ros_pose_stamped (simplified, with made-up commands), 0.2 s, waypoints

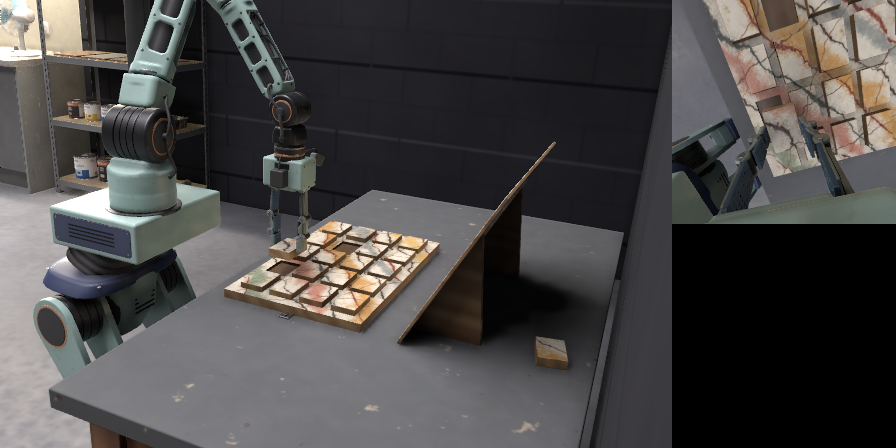R 265 176 92, 1 -1 -100, 100 -2 1, 50. Base. Camera 921 -981 599, -40 85 -33, 90 44 4
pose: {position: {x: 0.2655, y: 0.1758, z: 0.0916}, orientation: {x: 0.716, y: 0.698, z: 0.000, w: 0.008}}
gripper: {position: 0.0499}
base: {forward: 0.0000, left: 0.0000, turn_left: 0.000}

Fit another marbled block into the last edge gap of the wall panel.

pose: {position: {x: 0.2511, y: 0.1869, z: 0.0749}, orientation: {x: 0.706, y: 0.709, z: -0.003, w: 0.005}}
gripper: {position: 0.0451}
base: {forward: 0.0000, left: 0.0003, turn_left: 0.000}
